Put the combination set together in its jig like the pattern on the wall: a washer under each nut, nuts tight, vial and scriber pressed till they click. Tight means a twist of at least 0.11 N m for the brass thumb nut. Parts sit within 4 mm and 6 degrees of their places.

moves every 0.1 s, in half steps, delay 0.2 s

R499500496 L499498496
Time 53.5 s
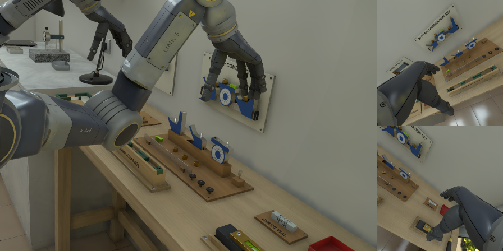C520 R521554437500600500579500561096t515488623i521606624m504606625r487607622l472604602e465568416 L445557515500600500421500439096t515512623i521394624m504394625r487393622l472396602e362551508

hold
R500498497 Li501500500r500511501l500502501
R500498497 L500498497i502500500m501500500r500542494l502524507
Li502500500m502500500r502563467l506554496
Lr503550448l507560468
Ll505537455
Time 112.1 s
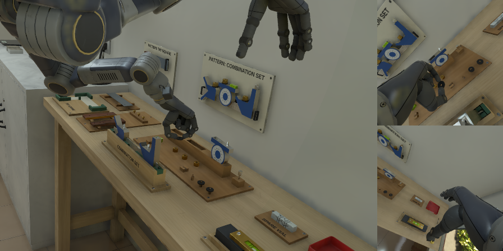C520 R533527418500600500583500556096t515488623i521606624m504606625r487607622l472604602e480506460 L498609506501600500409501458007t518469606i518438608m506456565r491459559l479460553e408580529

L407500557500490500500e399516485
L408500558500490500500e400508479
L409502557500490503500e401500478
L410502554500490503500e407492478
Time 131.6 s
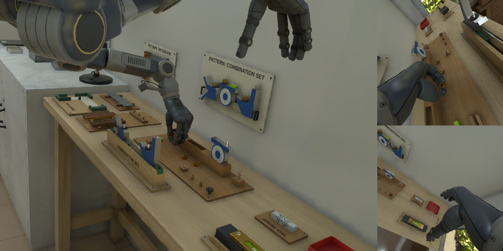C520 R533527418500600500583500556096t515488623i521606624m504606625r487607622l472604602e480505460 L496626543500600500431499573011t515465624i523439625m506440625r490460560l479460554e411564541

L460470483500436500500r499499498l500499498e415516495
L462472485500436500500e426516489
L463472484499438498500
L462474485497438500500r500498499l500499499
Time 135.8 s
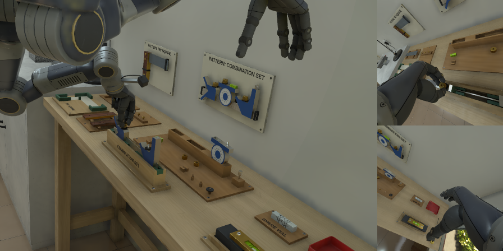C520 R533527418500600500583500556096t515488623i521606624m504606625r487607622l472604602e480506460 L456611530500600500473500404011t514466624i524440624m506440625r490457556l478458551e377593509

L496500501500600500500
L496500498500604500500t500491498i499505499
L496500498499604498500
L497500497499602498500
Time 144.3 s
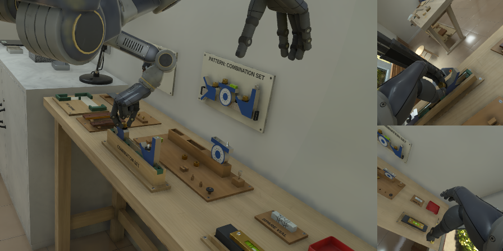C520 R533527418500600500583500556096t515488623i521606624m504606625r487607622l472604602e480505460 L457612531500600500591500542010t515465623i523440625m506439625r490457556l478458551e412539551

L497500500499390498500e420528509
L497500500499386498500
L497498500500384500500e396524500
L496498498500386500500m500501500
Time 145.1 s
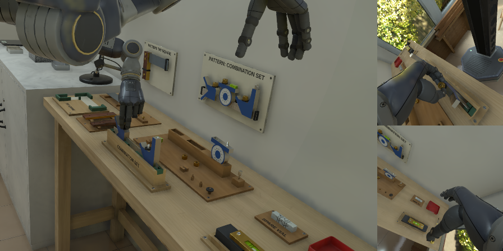C520 R532527418500600500583500556096t515488623i521606624m504606625r487607622l472604602e480506460 L456613531500600500469499595014t515467624i523438625m506437625r490457556l478458551e377548551

L499498496502404499500
L499498496502416499500i500501500
L499498496500422500500e468518474
L499500496499422498500
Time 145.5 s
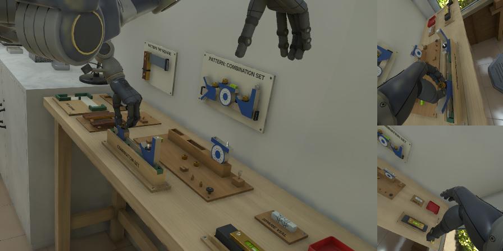C520 R532527418500600500583500556096t515488623i521606624m504606625r487607622l472604602e480506460 L456613531500600501411499545014t515467624i523437625m506438625r490457556l478458551e358549545

L500500497499420498500
L500500497500416500500
L500498500501406502500
L500498500501400502500
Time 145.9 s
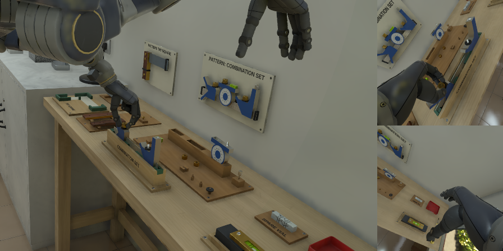C520 R533527418500600500583500556096t515488623i521606624m504606625r487607622l472604602e480506460 L456613530500600499401500488014t515467624i523438625m506438625r490457556l478458551e352558537

L500498500503430500500
L499498498503472500500
L497500500
hold
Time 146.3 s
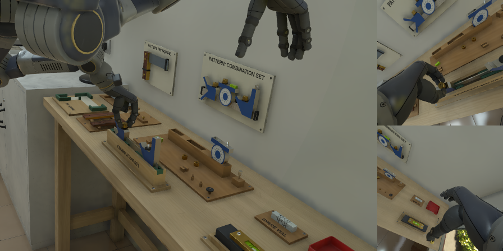C520 R533527418500600500583500556096t515488623i521606624m504606625r487607622l472604602e480506460 L456612530501600500427500432014t515467624i523438625m506438625r490457556l478458551e360579524

Lt500499500i501502500m501502500r500503510l501503509
Li501500500m500501500
Lt501495499i500502499m500502499r500501505l501501505
Lt500497499i499501499m500501499r500499498l500499498
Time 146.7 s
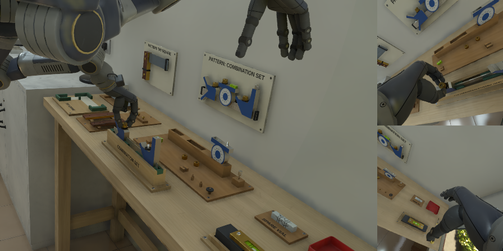C520 R532527418500600500583500556096t515488623i521606624m504606625r487607622l472604602e480506460 L456612530501600500428501430013t515467624i524438625m506438625r490458558l478459553e361579523

L499500498500504500500i499502500r500500497
L499500498498540501500t500496499m500501500r500500497
L497500497500580503500t501495499i500503500m500502500r500500497l500499498
L496500498500592500500t501494499i500503499l501499498
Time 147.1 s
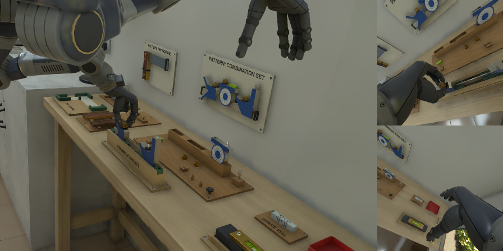C520 R533527418500600500583500556096t515488623i521606624m504606625r487607622l472604602e480506460 L456612530500600500428500431012t515466624i524439625m506440624r490459562l478460556e360579524

L497500500499590498500t500494498i499504498m500503499r500499497l501499498
L499500498499586498500t499493498i499505498m500504498l500499498
L500500500500580500500r500499498l500500498e519414554
L500498500500576500500t499493498m500503499r500499498l500500498
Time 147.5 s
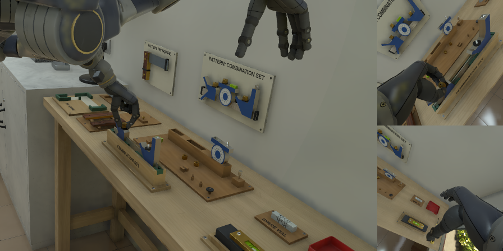C520 R532527418500600500583500556096t515488623i521606624m504606625r487607622l472604602e480506460 L456612530499600500401499486010t516464623i524439625m506440625r490459559l479459554e353558537

L500498500499580498500
L500498500499588498500r500499499
L500500497499594498500
L500500497499600498500
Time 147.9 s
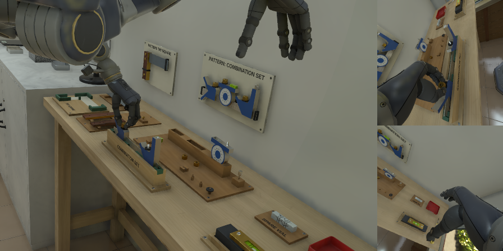C520 R533527418500600500583500556096t515488623i521606624m504606625r487607622l472604602e480506460 L456613531499600501410499544009t516464623i524439625m506440624r490458557l478459552e358546546

L500498497500602500500e600494529
L500500497500604500500
L500500497500604500500e609478519
L500500497500604500500t499494498i499504499r500499499
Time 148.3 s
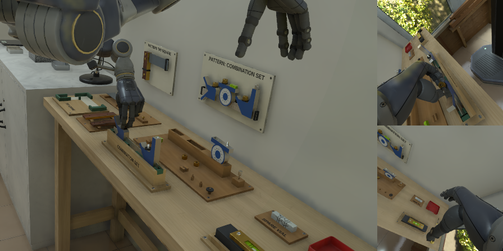C520 R532527418500600500583500556096t515488623i521606624m504606625r487607622l472604602e480506460 L456613531500600500463500593009t516464623i524439625m506440624r490457556l478459551e375547551

L499500496501604502500t499493498
L499500496501602502500e597476495
L500500497500602500500t499492498i499505499m500504499
L500500497500602500500e575476487
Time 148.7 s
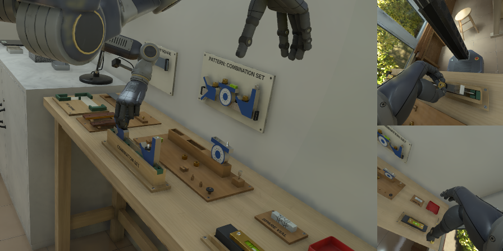C520 R533527418500600500583500556096t515488623i521606624m504606625r487607622l472604602e480506460 L456613531500600500539500592009t516464623i523439625m506440624r490457556l478459551e397544553

L497500497500580500500t499493498i500504499m500503499
L497500497500538500500t499492497
Lt499493498
L497500500502500499500t499495498i499502499m500502499
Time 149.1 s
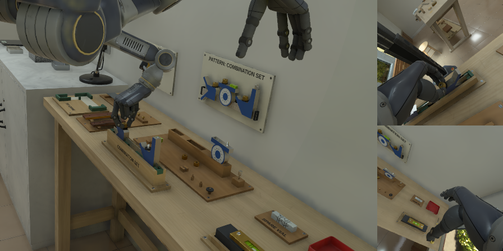C520 R533527418500600500583500556096t515488623i521606624m504606625r487607622l472604602e480506460 L457612531500600500589501545009t515465624i524440625m506441625r490457556l478459551e412538551

Lt499495499
L499500498500500500500
hold
hold
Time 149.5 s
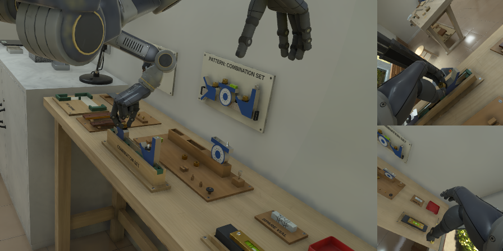C520 R533527418500600500583500556096t515488623i521606624m504606625r487607622l472604602e480506460 L457612531500600500591500541010t515465624i524440625m506440625r490457556l478459551e413538551

L499500498500496500500t500497499i500501500m500501500
L499500498500484500500t500501500i500501500m500501500
L497500500500446500500t500502500i500499500m500499500e471510506
L496500498502408499500t500502500i500498500m500498500
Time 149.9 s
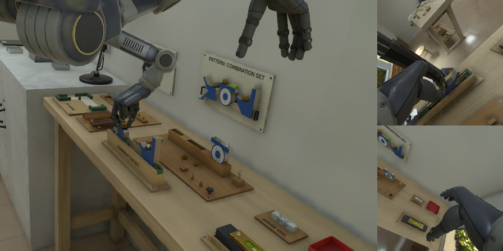C520 R533527418500600500583500556096t515488623i521606624m504606625r487607622l472604602e480506460 L457612531500600500591500542010t515465624i524439625m506440625r490457556l478459551e413538551

L496500498502390499500e418528511
L497498500500386500500e407526507
L497498500499384498500i500501500e395520501
L497498497499384498500
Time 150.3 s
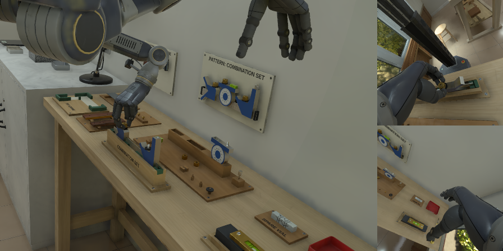C520 R533527418500600500583500556096t515488623i521606624m504606625r487607622l472604602e480505460 L456613531500600501552499585015t514468624i524438625m506438625r490457556l478459551e401542553

L497498497500386500500t500501500r500500501e387522482
L499498498500388500500
L497498497500390500500e402502472
L497498497500394500500
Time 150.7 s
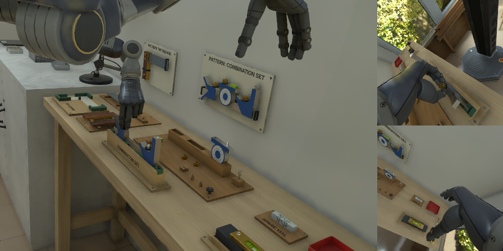C520 R532527418500600500583500556096t515488623i521606624m504606625r487607622l472604602e480506460 L456613531500600500469500595015t515468624i524438625m506438625r490457556l478459551e377547552

L499498496502404499500
L499498496502416499500e454504476
L499498496500422500500m500501499e465532470
L500500497500422500500
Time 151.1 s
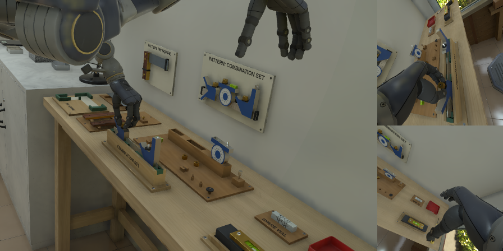C520 R532527418500600500583500556096t515488623i521606624m504606625r487607622l472604602e480506460 L456613531499600501411499545016t514469624i524438625m506437625r490457557l478459551e358546546

L500500497500422500500e486578452
L500498497500420500500m500501500
L500498500502408499500
L501498502503400500500
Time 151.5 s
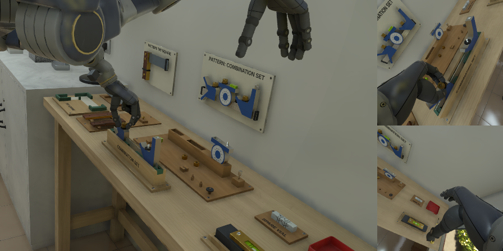C520 R533527418500600500583500556096t515488623i521606624m504606625r487607622l472604602e480506460 L456613530499600499401499489015t514469624i524439625m506438624r490457557l478459551e352557538

L500498500503426500500
L499498498501468502500
Li500499500m500499500r500501502l500501502
Lr500502503l501502503
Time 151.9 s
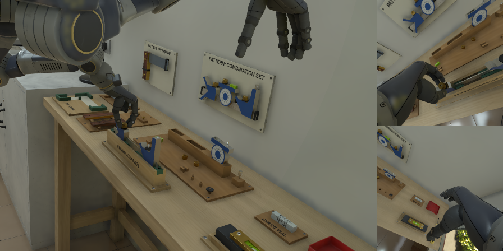C520 R533527418500600500583500556096t515488623i521606624m504606625r487607622l472604602e480506460 L456612530501600500427500432015t514469624i524439625m506439624r490457557l478459551e360578524

Lt501499500i500502500m500501501r500503509l501502508
Lt501498500i500501500m500500501
Lt501494498i499503499m500502499r500500503l500500503
Lt501490497i499504498m500503498r500500497l500500498
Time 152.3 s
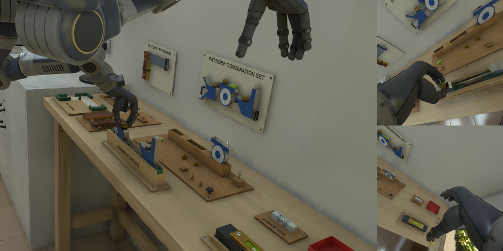C520 R532527418500600500583500556096t515488623i521606624m504606625r487607622l472604602e480506460 L456612531500600500429500430015t515468624i524438625m506438625r490459561l479461555e361579523

L499500498500504500500i499505498m500504498r500500497
L499500498500536500500m500503499r500500497l501499497
L497500497500576500500r500500497
L496500498500592500500l501499498
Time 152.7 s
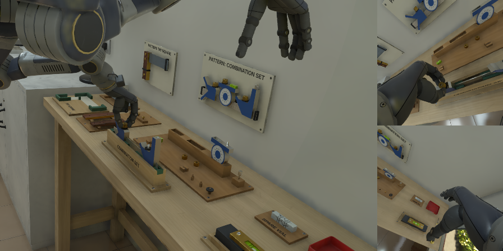C520 R533527418500600500583500556096t515488623i521606624m504606625r487607622l472604602e480506460 L456613531500600500428500431011t515465623i523439625m506440624r491460563l479461557e360579524

L496500498500590500500r500500497l500500498
L499500498500586500500t500493498i499506499l500500498
L500500500499580498500
L500498503499574498500r499499498l500499498
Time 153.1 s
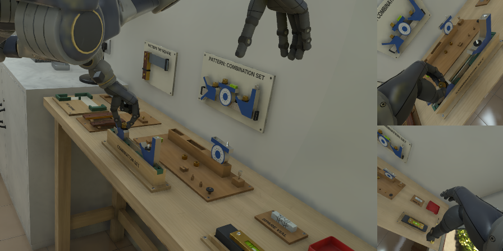C520 R532527418500600500583500556096t515488623i521606624m504606625r487607622l472604602e480506460 L456613530499600500401499485010t516465623i523439625m506441624r491460560l479460554e353559537

L498498501500576500500
L500498500500582500500
L500498497499588498500t499493498r500499499l500499499
L500500497499596498500
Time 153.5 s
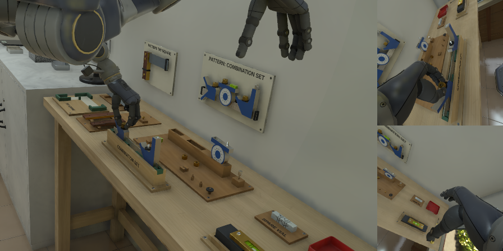C520 R533527418500600500583500556096t515488623i521606624m504606625r487607622l472604602e480506460 L456613531499600501409499541010t516465623i523439625m506441624r490459557l479459552e358544546

L500500497500602500500e595500527
L502498499500604500500r500498499
L502498499500604500500e609486519
L500500497501604502500
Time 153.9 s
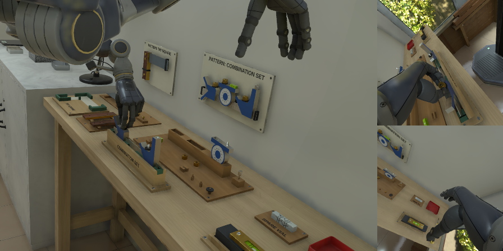C520 R532527418500600500583500556096t515488623i521606624m504606625r487607622l472604602e480506460 L456613531500600500458500591010t515465623i523439625m506441624r490458556l478458551e373547551

L499498496501604502500e605476504
L499498496500602500500
L500500497500602500500e590478490
L499500496500602500500
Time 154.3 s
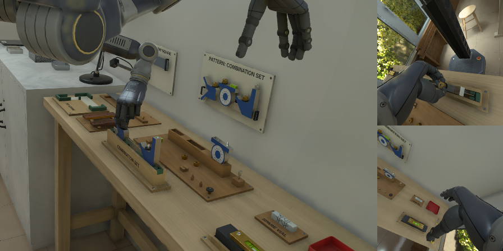C520 R533527418500600500583500556096t515488623i521606624m504606625r487607622l472604602e480506460 L456613531500600500534500594010t515465623i523439625m506441624r490457555l478458551e396543554

L499498496500590500500e562476487
L499498498500552500500
hold
hold
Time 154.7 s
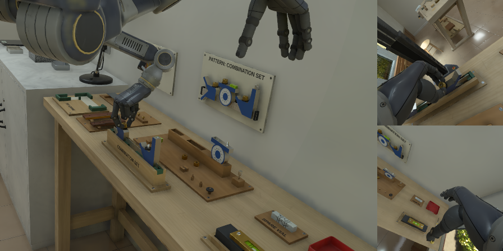C520 R533527418500600500583500556096t515488623i521606624m504606625r487607622l472604602e480505460 L457613531500600500588500547010t515465623i523439625m506441624r490457555l478458551e412538552

hold
hold
L499498498502496499500t499496499i500504499m500501500
L499500498502486499500t500499500i500501500m500501500
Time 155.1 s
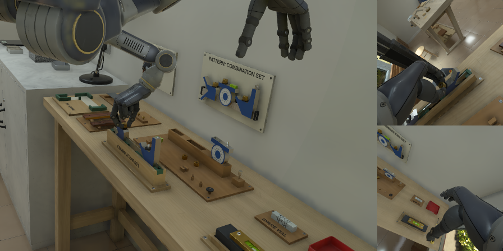C520 R533527418500600500583500556096t515488623i521606624m504606625r487607622l472604602e480505460 L457613531500600500591501541010t515465623i523439625m506441624r490457555l478458551e413538551

L497500497500446500500t500501500i500499500m500499500
L496498498500406500500e442522512
L497500500500390500500i500499500
L497500500500386500500e405522508
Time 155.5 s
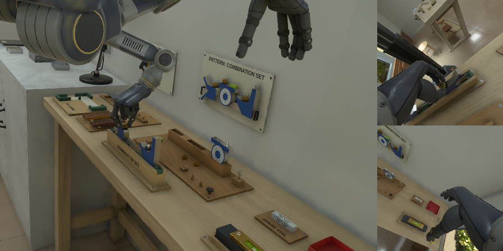C520 R533527418500600500583500556096t515488623i521606624m504606625r487607622l472604602e480505460 L457613531500600500582500557012t515467624i524439626m506440624r490457555l478458551e410539552

L496498498499384498500
L496498498502386499500e386520493
L497498497502386499500
L497498497500386500500e389512475
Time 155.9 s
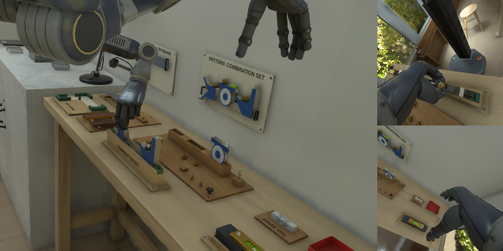C520 R533527418500600500583500556096t515488623i521606624m504606625r487607622l472604602e480505460 L456613531499600500512500599014t515467624i524438626m506439624r490457555l478458551e390544554

L497498497499390498500
L497498497502394499500m500501499e416490474
L499500496502406499500
L499500496502418499500e455496480
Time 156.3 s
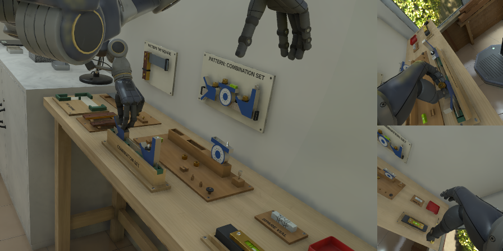C520 R532527418500600500583500556096t515488623i521606624m504606625r487607622l472604602e480505460 L456613531499600500433499575014t515467623i524438626m506438625r490457555l478458551e366547549

L498498494500424500500e464526472
L498498494500424500500
L499500496500422500500e483576454
L500498497502420499500
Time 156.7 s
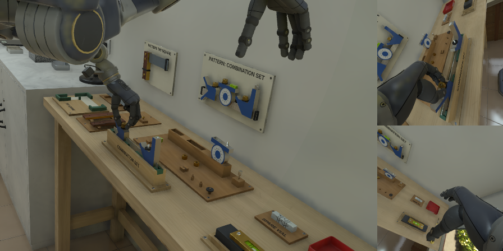C520 R533527418500600500583500556096t515488623i521606624m504606625r487607622l472604602e480506460 L456613531499600500402499519013t515467623i524437626m506439624r490457555l478458551e355547544

L502498499503408500500
L502498499501396502500m500501500
L499498498500424500500
L497500497501468502500
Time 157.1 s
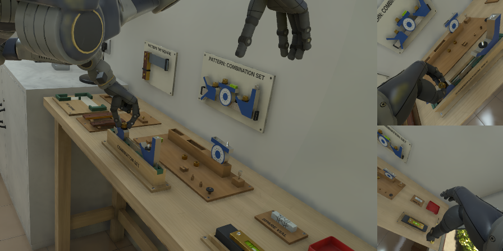C520 R532527418500600500583500556096t515488623i521606624m504606625r487607622l472604602e480505460 L456613530500600500409500459014t515467624i524437626m506439624r490457555l478458551e354567531

hold
L499500498501500502500
hold
Lt500502501i500504500m500500502r500503507l501502506
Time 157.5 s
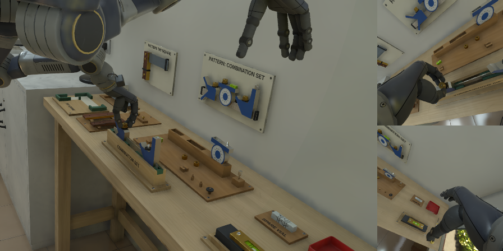C520 R533527418500600500583500556096t515488623i521606624m504606625r487607622l472604602e480506460 L456612530500600500428500430014t515467624i524437626m506439624r490457555l478458551e361578525

Lm500502502r500503511l501503509
L499500498t500498500i500502499m500499500r500502509
Lt501495499i499501499m500500499r500500501l500500501
L497500497500504500500r500500497l500500497
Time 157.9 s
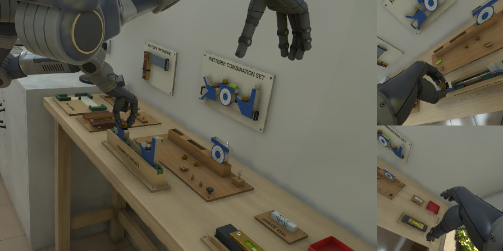C520 R533527418500600500583500556096t515488623i521606624m504606625r487607622l472604602e480506460 L456612530500600500428500430014t515469624i524440626m506439626r490460562l479460556e361578525

L497500497500538500500t500495499i499504499m500502499
L499500498500582500500i500505499r500500497l500500498
L497500500500596500500t500495499i500506499m500503500l500499498
L497500500499588498500t500494499m500502500r500499498
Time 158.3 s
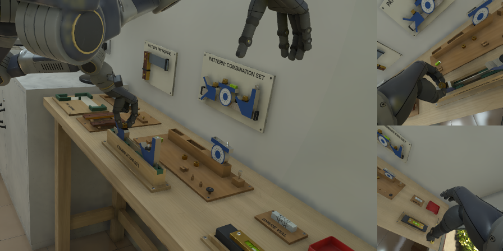C520 R533527418500600500583500556096t515488623i521606624m504606625r487607622l472604602e480506460 L456613530499600500421500439012t515466624i523439625m506439625r490460562l479461556e358575527

L499500498499582498500t500492498i499506498m500502499r500499498l501499498
L500500500500578500500t500491497m500502499r500499497l501499498e523406556
L498500501500574500500t500490497i498507498m500503499l500499498
L498498501500572500500r499499498l500499498
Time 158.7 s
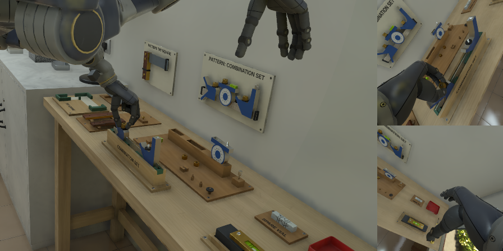C520 R532527418500600500583500556096t515488623i521606624m504606625r487607622l472604602e480506460 L456613530499600500400499502011t515466624i524440626m506441624r490459560l479460554e354550542

L500498500500582500500i498508497r499499498e540534508
L500500497497596500500
L500500497497606500500
L502498499500612500500
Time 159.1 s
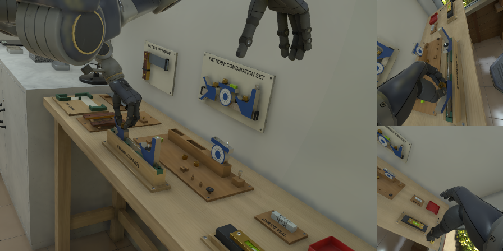C520 R533527418500600500583500556096t515488623i521606624m504606625r487607622l472604602e480506460 L456613531499600501417499555010t515466624i524440626m506441625r490458557l478459552e361546547

L500500497500616500500t500493498i499507498m500502499r500499499l500500499e618486527
L500500497500618500500t500494498i499506498m500501499
L499498496500616500500r500499500e620460513
L499498496500616500500t500493498
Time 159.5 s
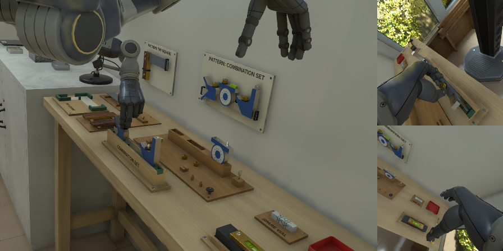C520 R533527418500600500583500556096t515488623i521606624m504606625r487607622l472604602e480506460 L456613531500600500484500599010t515466624i524440625m506441624r490458556l478458551e381548552

L499498498503616500500t500491497m500502499e606464493
L499498496502616499500t500490497i499507498m500503499
L499498496500594500500t500492498i499506498m500502500
L500498497498548501500t500493498
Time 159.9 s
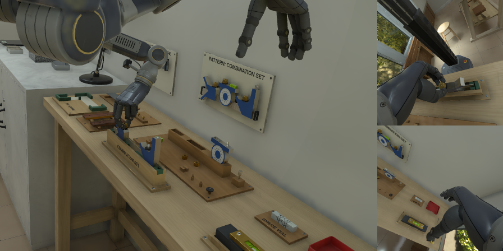C520 R533527418500600500583500556096t515488623i521606624m504606625r487607622l472604602e480506460 L456613531500600500566500575011t515466624i524440625m506441624r490457556l478458551e405540553

L497498500t500494498
Lm500501499e507494499
hold
L499498498502500499500i499505499l500500501
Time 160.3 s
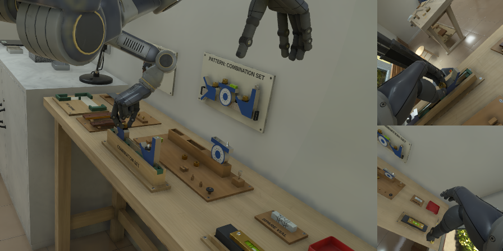C520 R533527418500600500583500556096t515488623i521606624m504606625r487607622l472604602e480505460 L457613531500600499591501541011t515466624i524440625m506441625r490457556l478458551e413538551

hold
hold
hold
hold
